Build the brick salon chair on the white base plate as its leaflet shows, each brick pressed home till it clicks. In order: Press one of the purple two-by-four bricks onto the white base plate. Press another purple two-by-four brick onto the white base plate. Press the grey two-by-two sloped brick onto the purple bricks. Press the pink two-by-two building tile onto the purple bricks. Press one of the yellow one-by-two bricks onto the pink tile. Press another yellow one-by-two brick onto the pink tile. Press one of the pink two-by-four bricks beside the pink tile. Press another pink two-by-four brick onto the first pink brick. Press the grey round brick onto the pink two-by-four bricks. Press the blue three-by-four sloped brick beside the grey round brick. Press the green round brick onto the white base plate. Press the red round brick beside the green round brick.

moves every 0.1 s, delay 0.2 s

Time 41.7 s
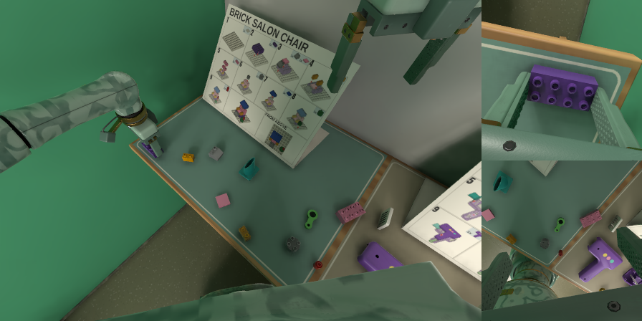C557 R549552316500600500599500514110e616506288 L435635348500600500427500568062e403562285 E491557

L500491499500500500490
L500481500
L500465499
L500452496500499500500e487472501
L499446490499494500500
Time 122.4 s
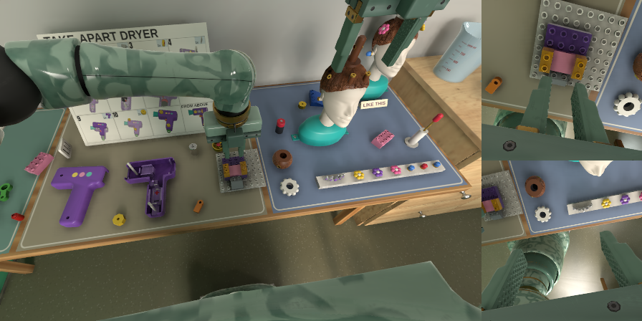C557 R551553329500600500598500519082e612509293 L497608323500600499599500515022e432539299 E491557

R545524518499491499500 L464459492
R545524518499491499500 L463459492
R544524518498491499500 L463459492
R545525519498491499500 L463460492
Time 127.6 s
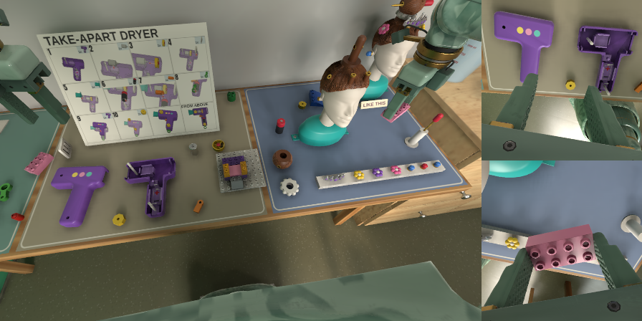C557 R596594348505600496580499560063e625537285 L411578321500600499600500498049e374526260 E491557

R466458483 L457531509500506501500
R466457483500500501500 L457530509500506501500
R466457483501500502500 L457530509501506501500
R466458483501500502500 L457530509501506500500
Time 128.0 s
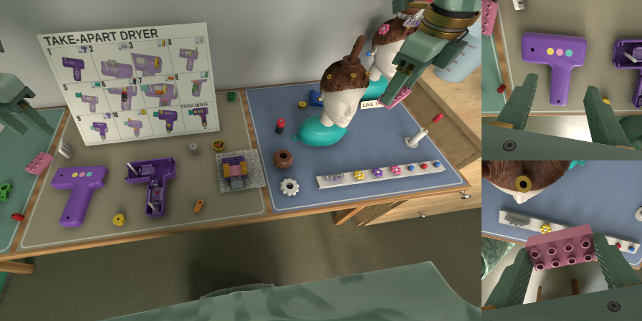C557 R582576341503600498580499560063e625530285 L392591325500600499599500489049e372535256 E491557

R467459483 L457529509501506500500
R469461484500500501500 L457530510501506501500
R476470488501500501500 L457530510501506501500
R484480492 L459531510501506501500
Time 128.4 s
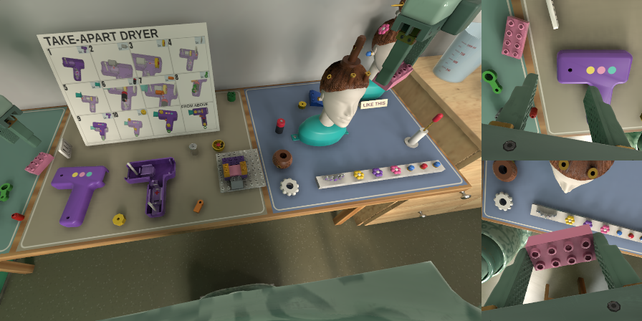C557 R568559334501600499580499560063e622521287 L373604329501600499598499480049e372541257 E491557

R492490496500500501500 L467535508501505501500
L478539506501504501500
L489533504
L497522503
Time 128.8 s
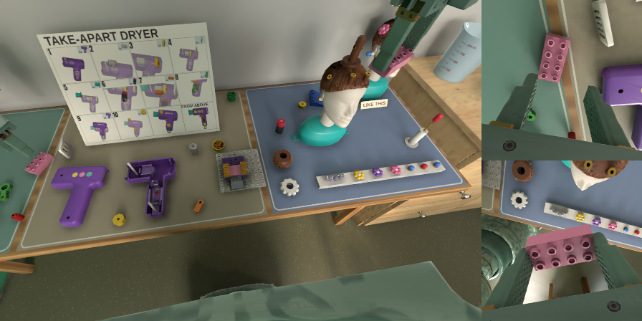C557 R562551331500600500580500560063e619515289 L358619332500600499596499472049e377549264 E491557

L500510502
hold
hold
hold
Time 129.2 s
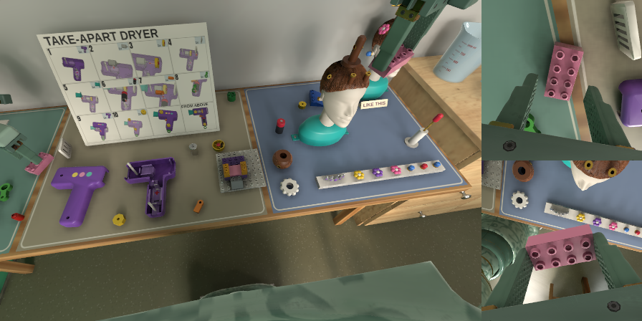C557 R562551331500600500580500560063e619515289 L356628333500600500596500471049e381554268 E491557

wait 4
L501503501
L501507502500500499500
L501512502
L501514502
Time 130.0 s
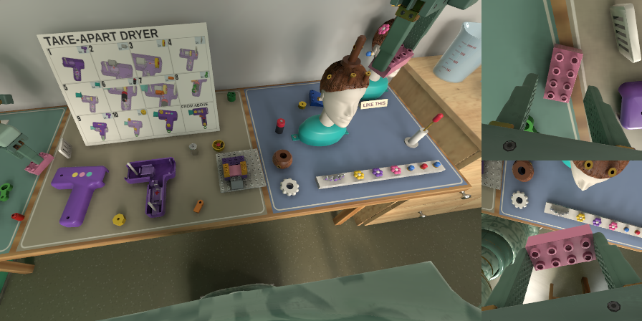C557 R562551331500600500580500560063e619515289 L356628334500600500596500471049e382554268 E491557

L500513500
L500510500
hold
hold
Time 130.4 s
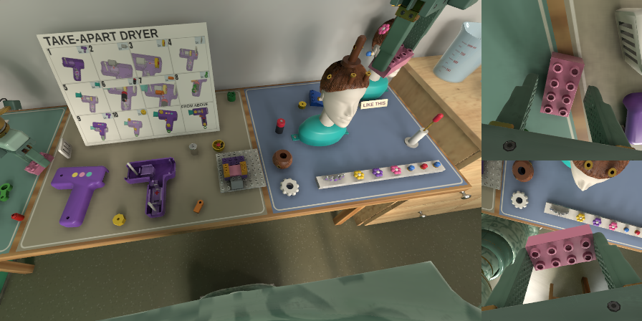C557 R562551331500600500580500560063e619515289 L356634334501600500596499471049e386558272 E491557

hold
L500500499500500500460
L500500499500500500460
L500500500500500500460
hold
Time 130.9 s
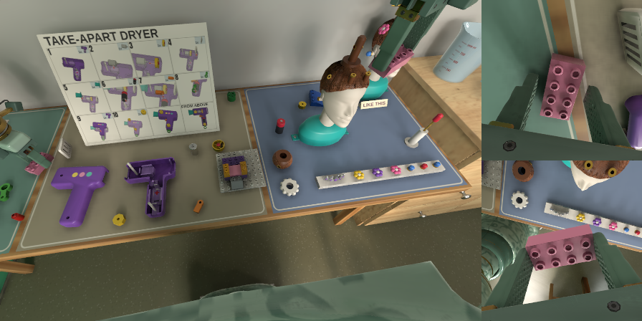C557 R562551331500600500580500560063e619515289 L356635334501600500596499471041e386558272 E491557

R497502499 L500495500
R493507499500502500500 L500487499
R485515500499504500500 L501473499
R475525500499505499500 L503458499e481476485
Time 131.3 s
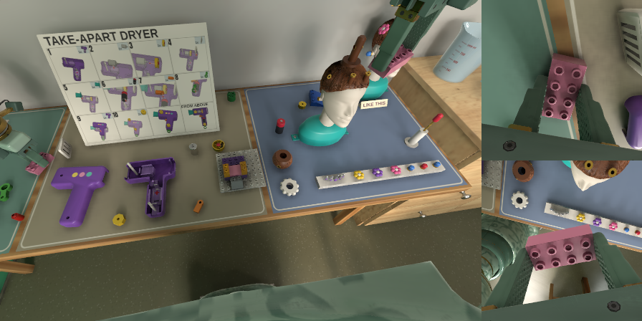C557 R562552331500600500580500560063e619515289 L356634335501600500596499471030e386558272 E491557

R468532499499507499500 L510451497e480472481
R465535499499508500500 L523452492e479474477
R464535499499508500500 L534456489
R464536499499508500500 L540461487
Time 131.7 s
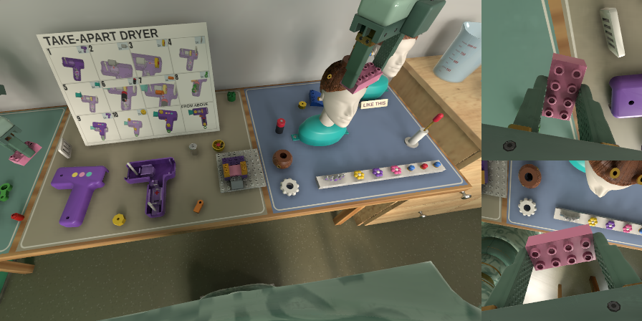C557 R552562331502600498585499553063e613517295 L358619334500600500596500471030e379549266 E491557

R463536500499508500500 L542462487
R464536500499508500500 L542463486
R464536499499508500500 L543463486
R464536499499508500500 L543463487
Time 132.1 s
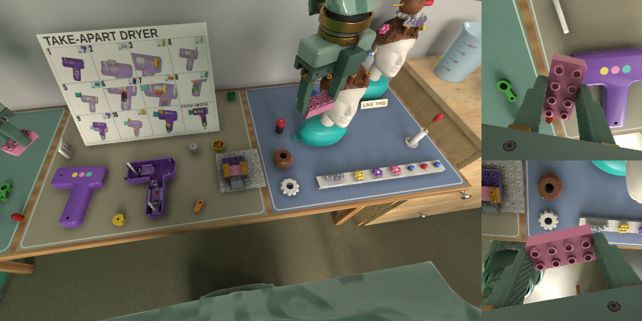C557 R537577331502600496590500543063e602521305 L373601329499600501596501471030e372541256 E491557

R464536500500508500500 L543462487
R463536500500508500500 L543462487
R463536499499508501500 L543463487
R464536499499508501500 L543463487
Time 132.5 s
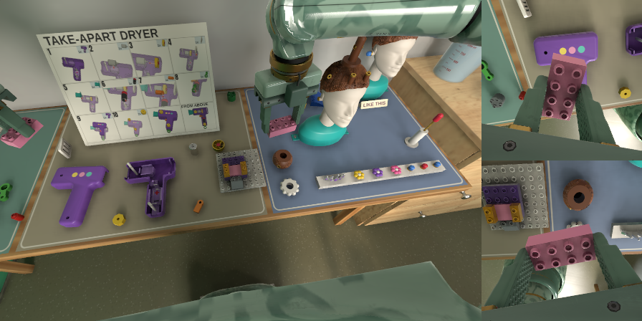C557 R521593331503600494595499532063e589528313 L391585323499600501596501471030e371534253 E491557

R465535500499508500500 L543462487
R466534500499508500500 L543462487
R473530500500506500500 L543462487
R484522500500504501500 L542463487
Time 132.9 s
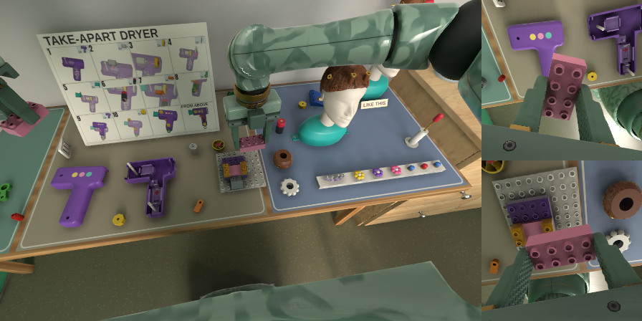C557 R506608331502600491598500521063e573537317 L409570317499600500596501471030e372526255 E491557

R494513500 L536468489
L527477491
R500501500 L515487495
L506494498
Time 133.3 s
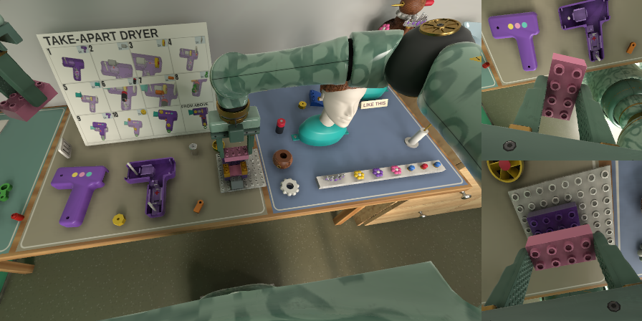C557 R498618331501599490599500515063e564544317 L425555312499600500596501471030e377515260 E491557

hold
hold
R497502504500499500500
R494506508
